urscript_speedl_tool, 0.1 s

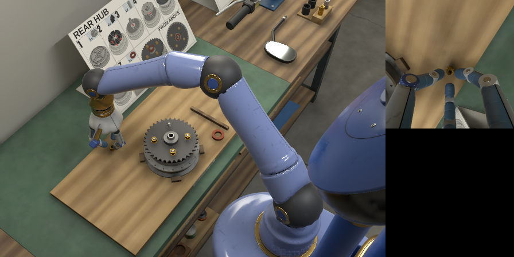R -232 1105 770, 0 100 0, -74 0 67, 22, tips 0 -19 147, 16 9 146, -16 10 147. Camera 1157, 0 80 60, 100 0 0

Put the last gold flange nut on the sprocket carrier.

speedl(in_tool([0.000, 0.002, 0.045, 0.00, 0.00, 0.00]), a=5)
rq_move(216)
set_thumb([0.000, 0.000, 0.000])
set_index([0.000, 0.000, 0.000])
set_middle([0.000, 0.000, 0.000])
